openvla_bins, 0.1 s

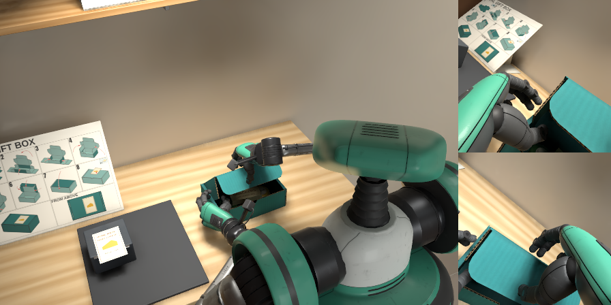R 44 59 1356, -4 66 75, -42 -69 58, 53, tips 15 13 124, 24 81 126, 7 81 125, -10 40 66, -22 39 59. L -40 135 1378, 6 -37 93, 98 22 3, 31, tips 15 -24 124, 24 -70 125, 6 -70 125, -10 -40 66, -21 -40 58. Base. Camera 1912, -4 -79 -61

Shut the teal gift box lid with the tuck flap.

128 128 128 128 128 128 143 128 128 128 128 128 128 128 128 128 128 128 128 128 128 128 127 129 125 128 128 128 81 128 128 128 128 128 128 128 128 128 128 128 128 128 128 128 128 128 128
